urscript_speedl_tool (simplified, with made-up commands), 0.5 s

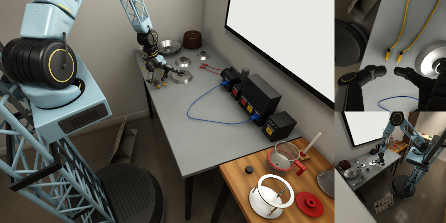R -85 710 937, 16 99 -4, 75 -9 65, 17, tips 0 -21 157, 30 124 157, 0 19 160, -30 123 159. Base. Camera 1562, -4 72 69, 100 6 0

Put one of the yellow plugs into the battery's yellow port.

speedl(in_tool([0.022, -0.004, -0.003, 0.01, -0.02, 0.04]), a=5)
rq_move(227)
set_thumb([0.000, 0.000, 0.000])
set_index([0.000, 0.000, 0.000])
set_middle([0.000, 0.000, 0.000])
set_ring([0.000, 0.000, 0.000])
set_base([0.000, 0.000, 0.000])
